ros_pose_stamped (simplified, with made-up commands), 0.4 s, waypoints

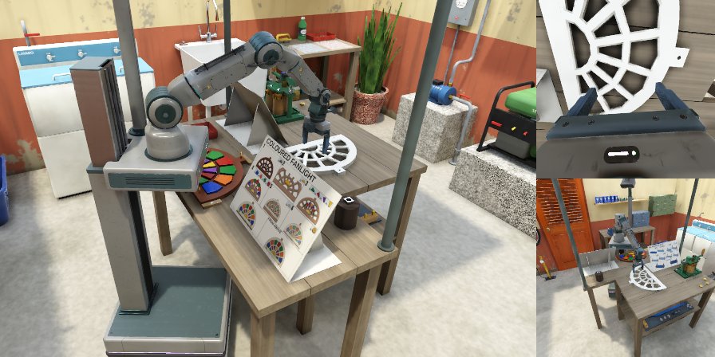R 609 278 93, 0 0 -100, 63 -77 0, 106. Base. Camera 380 -1241 870, 2 85 -53, 100 -1 3
pose: {position: {x: 0.6087, y: 0.2784, z: 0.0927}, orientation: {x: 0.942, y: 0.336, z: -0.001, w: 0.001}}
gripper: {position: 0.1061}
base: {forward: 0.0000, left: 0.0000, turn_left: 0.000}

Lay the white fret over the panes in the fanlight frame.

pose: {position: {x: 0.6378, y: 0.3353, z: 0.0673}, orientation: {x: 0.968, y: 0.252, z: 0.003, w: 0.003}}
